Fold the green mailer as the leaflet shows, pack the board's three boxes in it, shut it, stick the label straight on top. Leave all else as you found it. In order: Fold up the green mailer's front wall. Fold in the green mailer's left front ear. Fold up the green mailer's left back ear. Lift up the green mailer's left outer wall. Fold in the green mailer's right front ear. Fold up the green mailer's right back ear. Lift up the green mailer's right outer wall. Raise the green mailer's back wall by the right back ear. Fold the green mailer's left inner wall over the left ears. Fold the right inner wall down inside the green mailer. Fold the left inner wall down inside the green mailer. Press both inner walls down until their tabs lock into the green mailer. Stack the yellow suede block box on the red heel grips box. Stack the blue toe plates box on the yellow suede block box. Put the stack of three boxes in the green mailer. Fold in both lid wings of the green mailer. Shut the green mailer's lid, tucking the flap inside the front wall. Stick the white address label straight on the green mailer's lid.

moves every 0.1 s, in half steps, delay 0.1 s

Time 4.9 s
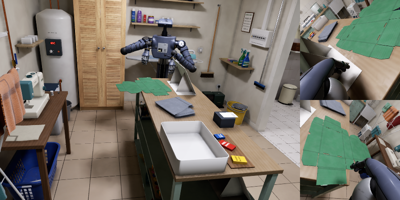C523 R506650867500600500482500402096t515488623i521606624m504606625r487607622l472604602e437629910 L575668855500600500519500598096t515512623i521394624m504394625r487393622l472396602e646664892

hold
R500498500
R500492500e500492500 L500502500e505494507
R500482500e500482500 Le508486513
R500474500e500474500 Le510480517
R500470502e500470500 Le513474521
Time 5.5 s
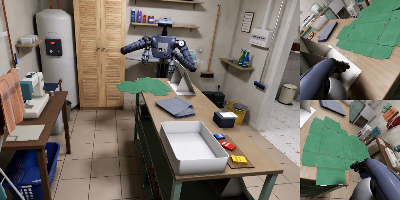C523 R506648867500600500481500402096t515488623i521606624m504606625r487607622l472604602e437627910 L575668855500600500519500598096t515512623i521394624m504394625r487393622l472396602e647663893

R500466500e500464500 Le515470522
R500464500e500462500 Le515468524
R500462500e500462500 Le513468524
R500464500e500464500 Le511468523
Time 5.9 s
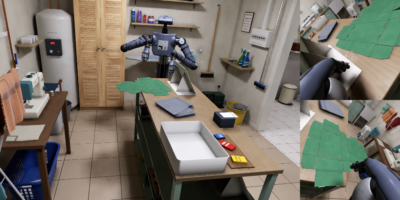C523 R506640867500600500481500402096t515488623i521606624m504606625r487607622l472604602e437620910 L575668855500600500519500598096t515512623i521394624m504394625r487393622l472396602e650657898

R500468500e500468500 Le509472519
R500474500e500474500 L500498500e508476513
R500480500e500480500 Le505482509
R500488500e500488500
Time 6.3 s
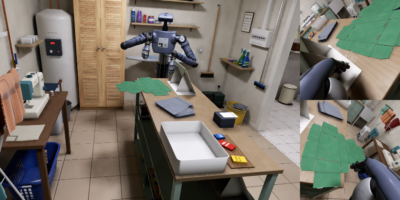C523 R506633867500600500482500402096t515488623i521606624m504606625r487607622l472604602e437613910 L575668855500600500519500598096t515512623i521394624m504394625r487393622l472396602e652650901

hold
hold
hold
R500498500 Le484518518
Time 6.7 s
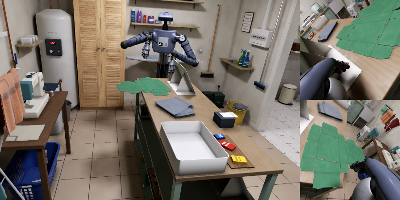C523 R506632867500600500482500402096t515488623i521606624m504606625r487607622l472604602e437611910 L575668855500600500519500598096t515512623i521394624m504394625r487393622l472396602e652649902

Le465540541
Le450550553
Le443550556
Le437546557
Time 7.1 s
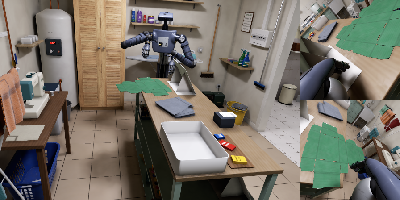C523 R506632867500600500481500402096t515488623i521606624m504606625r487607622l472604602e437611910 L575668855500600500519500598096t515512623i521394624m504394625r487393622l472396602e646656909

Le431542555
Le425536556
Le420530555
Le426522548
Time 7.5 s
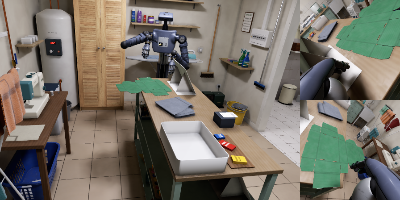C523 R506632867500600500481500402096t515488623i521606624m504606625r487607622l472604602e437611910 L575668855500600500519500598096t515512623i521394624m504394625r487393622l472396602e631665922

hold
hold
Le496500502
hold
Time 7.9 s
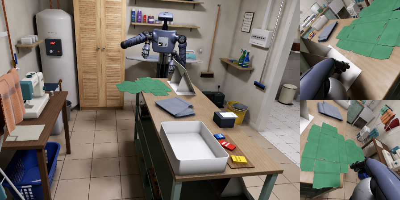C523 R506632867500600500482500402096t515488623i521606624m504606625r487607622l472604602e437611910 L575668855500600500519500598096t515512623i521394624m504394625r487393622l472396602e621668928

hold
Re504508499
Re512530500
Re522546499
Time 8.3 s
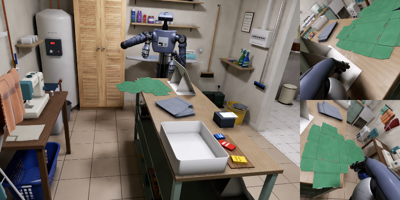C523 R506632867500600500481500402096t515488623i521606624m504606625r487607622l472604602e437612910 L575668855500600500519500598096t515512623i521394624m504394625r487393622l472396602e621668928

Re526552501
Re528550500
hold
hold
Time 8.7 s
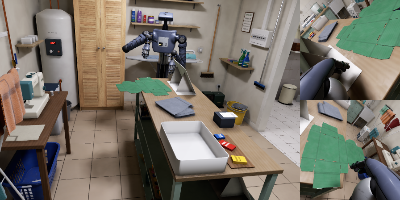C523 R506632867500600500482500402096t515488623i521606624m504606625r487607622l472604602e442622910 L575668855500600500519500598096t515512623i521394624m504394625r487393622l472396602e621668928

hold
E499500
E486502
E460507
E426512
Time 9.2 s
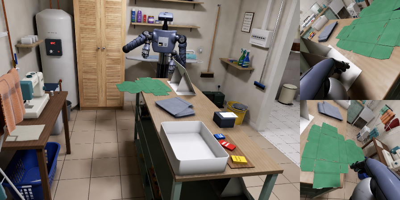C523 R506632867500600500481500402096t515488623i521606624m504606625r487607622l472604602e443623910 L575668855500600500519500598096t515512623i521394624m504394625r487393622l472396602e621668928

E395518
E371521
E360523
E361523
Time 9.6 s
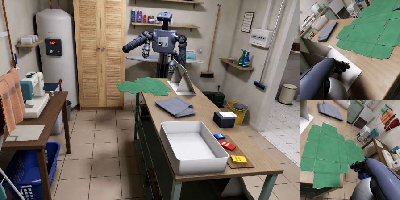C523 R506632867500600500481500402096t515488623i521606624m504606625r487607622l472604602e443623910 L575668855500600500519500598096t515512623i521394624m504394625r487393622l472396602e621668928

E377521
E403516
E439510
hold
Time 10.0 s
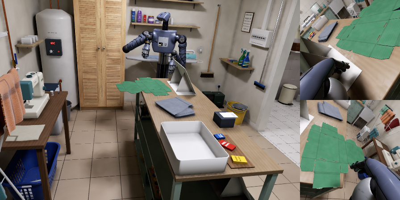C523 R506632867500600500481500402096t515488623i521606624m504606625r487607622l472604602e443623910 L575668855500600500519500598096t515512623i521394624m504394625r487393622l472396602e621668928

hold
hold
hold
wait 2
R497516501e489498511
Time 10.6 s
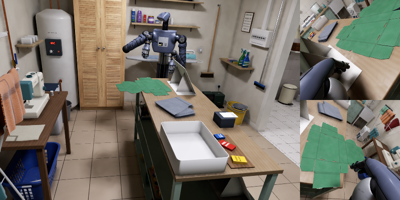C523 R506632867500600500481500402096t515488623i521606624m504606625r487607622l472604602e443623910 L575668855500600500519500598096t515512623i521394624m504394625r487393622l472396602e621668928

R495536502e475492524
R490562503e463486539
R486584503e466500551
R485594505e475518557
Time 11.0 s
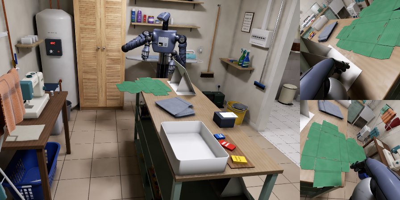C523 R505639867500600500482500402096t515488623i521606624m504606625r487607622l472604602e438621915 L575668855500600500519500598096t515512623i521394624m504394625r487393622l472396602e621668928

R486590503
R490570503
R495546502
R497522501
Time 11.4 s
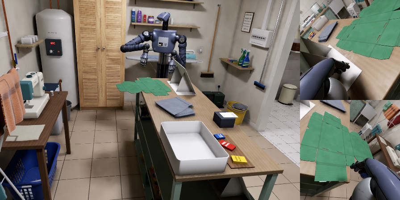C523 R502658868500600500482500402096t515488623i521606624m504606625r487607622l472604602e434625925 L575668855500600500519500598096t515512623i521394624m504394625r487393622l472396602e621668928

hold
R500500500
hold
hold
Re513526510
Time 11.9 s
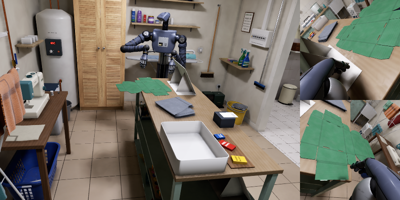C523 R502661868500600500482500402096t515488623i521606624m504606625r487607622l472604602e434626927 L575668855500600500519500598096t515512623i521394624m504394625r487393622l472396602e621668928

Re528556522
Re538568528
Re544570531
Re553568530
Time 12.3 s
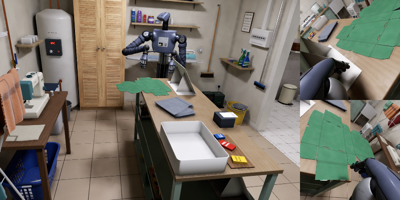C523 R502661868500600500482500402096t515488623i521606624m504606625r487607622l472604602e439636931 L575668855500600500519500598096t515512623i521394624m504394625r487393622l472396602e621668928

Re559568530
Re566566529
Re572562529
Re578558527
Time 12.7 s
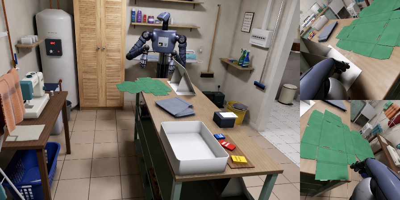C523 R502661868500600500481500402096t515488623i521606624m504606625r487607622l472604602e451650938 L575668855500600500519500598096t515512623i521394624m504394625r487393622l472396602e621668928

Re585554525
Re592548524
Re595542521
Re598534518
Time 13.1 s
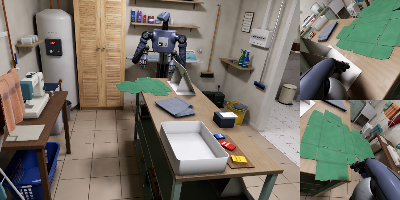C523 R502661868500600500481500402096t515488623i521606624m504606625r487607622l472604602e469662943 L575668855500600500519500598096t515512623i521394624m504394625r487393622l472396602e621668928

Re585524513
hold
hold
hold
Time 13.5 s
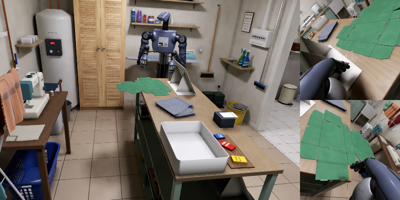C523 R502661868500600500481500402096t515488623i521606624m504606625r487607622l472604602e485667946 L575668855500600500519500598096t515512623i521394624m504394625r487393622l472396602e621668928

R500500500 E503500
E519501
E547503
E581504
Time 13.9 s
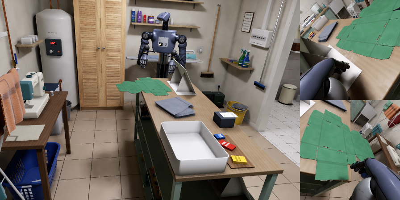C523 R502661868500600500481500402096t515488623i521606624m504606625r487607622l472604602e485667946 L575668855500600500519500598096t515512623i521394624m504394625r487393622l472396602e621668928

E611506
E631507
E638507
E631506
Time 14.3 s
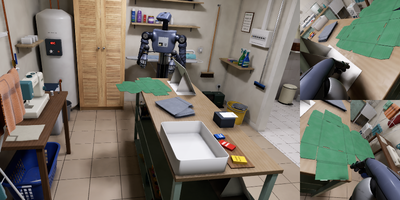C523 R502661868500600500481500402096t515488623i521606624m504606625r487607622l472604602e485667946 L575668855500600500519500598096t515512623i521394624m504394625r487393622l472396602e621668928

E610505
E577504
hold
hold
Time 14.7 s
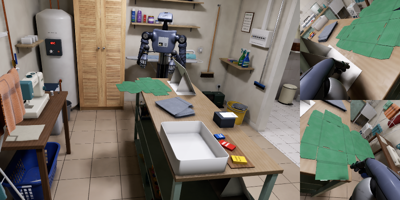C523 R502661868500600500481500402096t515488623i521606624m504606625r487607622l472604602e485667946 L575668855500600500519500598096t515512623i521394624m504394625r487393622l472396602e621668928

hold
hold
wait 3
B500500498
B500500493
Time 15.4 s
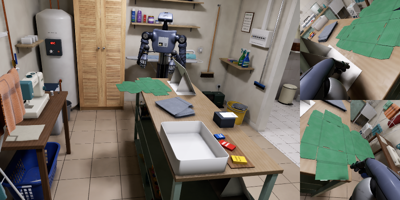C523 R502661868500600500481500402096t515488623i521606624m504606625r487607622l472604602e485667946 L575668855500600500519500598096t515512623i521394624m504394625r487393622l472396602e621668928

B500500484
B500500475
R498500500 B500500466
L498500500 B500500458
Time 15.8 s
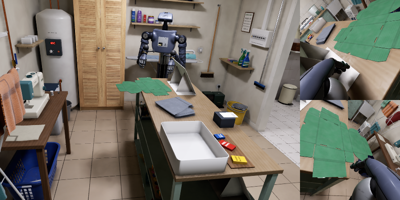C523 R498661870500600500477500403096t515488623i521606624m504606625r487607622l472604602e484667949 L571668854500600500523500597096t515512623i521394624m504394625r487393622l472396602e619668925

R498500501 B500500451
B500500444
R499500503 L498500501 B500500438
B500500432
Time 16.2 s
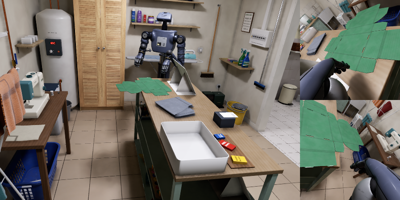C523 R485661880500600500463500407096t515488623i521606624m504606625r487607622l472604602e483667960 L555668854500600500537500593096t515512623i521394624m504394625r487393622l472396602e613668917

B500500428
B500500424
B500500421
B500500419
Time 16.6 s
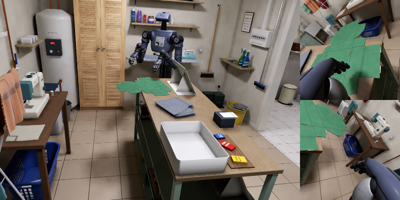C523 R468661898500600500444500417096t515488623i521606624m504606625r487607622l472604602e484667976 L531668857500600500556500583096t515512623i521394624m504394625r487393622l472396602e601668906

B500500418
B500500417
B500500418
B500500420
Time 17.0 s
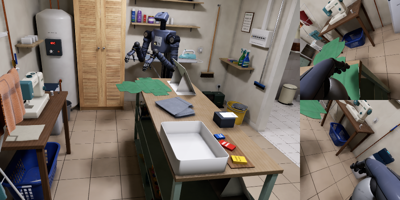C523 R455661922500600500426500433096t515488623i521606624m504606625r487607622l472604602e489667994 L505668867500600500574500567096t515512623i521394624m504394625r487393622l472396602e586668898

B500500423
B500500427
B500500432
B500500437
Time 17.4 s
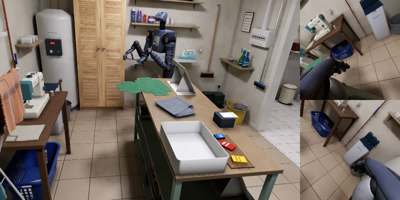C523 R448661947500600500412500452096t515488623i521606624m504606625r487607622l472604602e498667999 L484668882500600500588500548096t515512623i521394624m504394625r487393622l472396602e570668893

B500500443
B500500450
B500500457
B500500465
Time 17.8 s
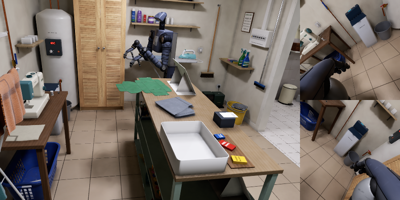C523 R447661967500600500405500468096t515488623i521606624m504606625r487607622l472604602e507667999 L471668896500600500595500532096t515512623i521394624m504394625r487393622l472396602e557668892

R501500498 B500500473
L501500498 B500500482
R499500498 L503500497 B500500491
B503500498
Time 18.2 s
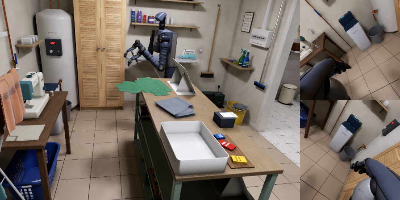C523 R447661976500600500403500477096t515488623i521606624m504606625r487607622l472604602e512667999 L466668904500600500597500523096t515512623i521394624m504394625r487393622l472396602e551668892

B510500501
L498500500 B520500501
B529500500
B538500500
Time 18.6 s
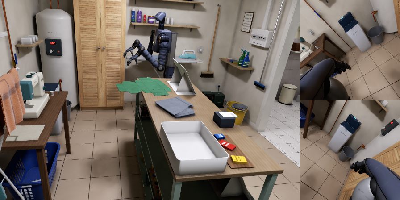C523 R444660976499600500403499477096t515488623i521606624m504606625r487607622l472604602e508667999 L463668903500600500597500523096t515512623i521394624m504394625r487393622l472396602e547668891

R496502499 B547500500
B554500499
B560500499
B564500499
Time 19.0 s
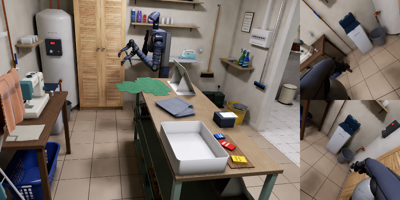C523 R425661971500600500403500477096t515488623i521606624m504606625r487607622l472604602e489667999 L443668899500600500597500523096t515512623i521394624m504394625r487393622l472396602e528668887

B567500499
L498500500 B568500499
B568500499
B567500499
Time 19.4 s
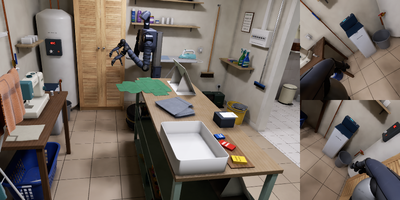C523 R396661965500600500403500477096t515488623i521606624m504606625r487607622l472604602e461667999 L415668893500600500597500523096t515512623i521394624m504394625r487393622l472396602e500668880

B564500499
B560500499
B554500499
B548500500
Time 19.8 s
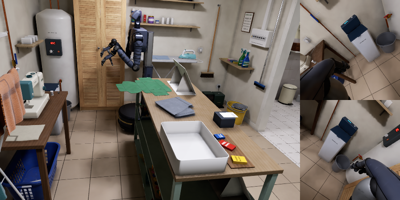C523 R369661959500600500403500478096t515488623i521606624m504606625r487607622l472604602e434667999 L387668886500600500597500522096t515512623i521394624m504394625r487393622l472396602e472668874

B540500500
B530500500
B520500500
B511500500
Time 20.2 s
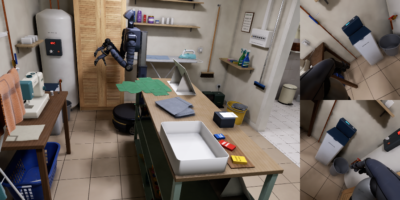C523 R351661955500600500403500478096t515488623i521606624m504606625r487607622l472604602e417667999 L369669882501600500597499522096t515512623i521394624m504394625r487393622l472396602e455668870

B505500501
B504500506
B508500513
B513500521
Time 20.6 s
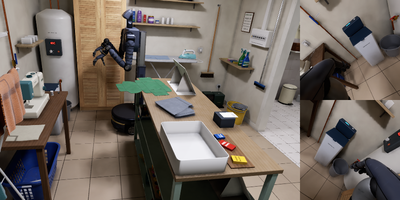C523 R349661954500600500403500477096t515488623i521606624m504606625r487607622l472604602e413667999 L367668881500600500597500523096t515512623i521394624m504394625r487393622l472396602e452668869

R495502497 B517500528
B521501535
L501500498 B526501541
B530501546
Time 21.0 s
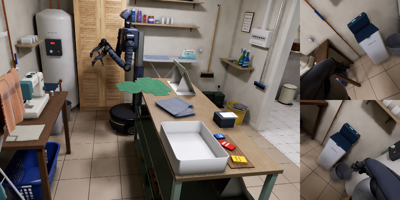C523 R341661943500600500405500469096t515488623i521606624m504606625r487607622l472604602e402667995 L365668872500600500595500531096t515512623i521394624m504394625r487393622l472396602e451668867

R499500497 B533502551
L499502497 B536502558
B539502562
B543503566
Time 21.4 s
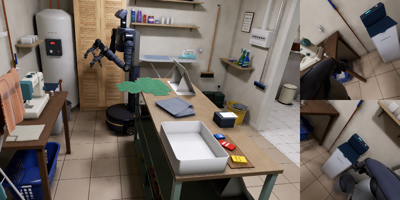C523 R329661920500600500411500455096t515488623i521606624m504606625r487607622l472604602e381667981 L364668854500600500589500545096t515512623i521394624m504394625r487393622l472396602e449668862

R501500498 B545503571
B547503574
B549504577
R501500498 B551504580
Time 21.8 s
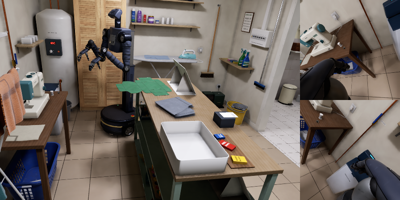C523 R318661887500600500422500437096t515488623i521606624m504606625r487607622l472604602e356667957 L366668829500600500578500563096t515512623i521394624m504394625r487393622l472396602e448668856

B552504581
B553504582
B554504584
B554505583
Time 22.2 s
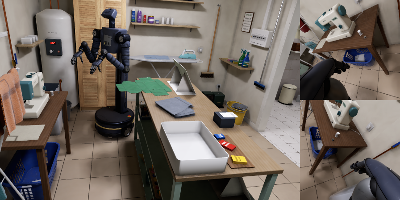C523 R314661845500600500440500420096t515488623i521606624m504606625r487607622l472604602e334667923 L375668802500600500560500580096t515512623i521394624m504394625r487393622l472396602e448668848

B553505584
B552505581
B551504578
B550504576
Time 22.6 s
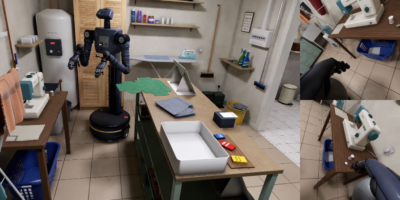C523 R322661803500600500463500407096t515488623i521606624m504606625r487607622l472604602e321667883 L392668777500600500537500593096t515512623i521394624m504394625r487393622l472396602e450668840

B549504576
B546504573
B544504568
B541503563
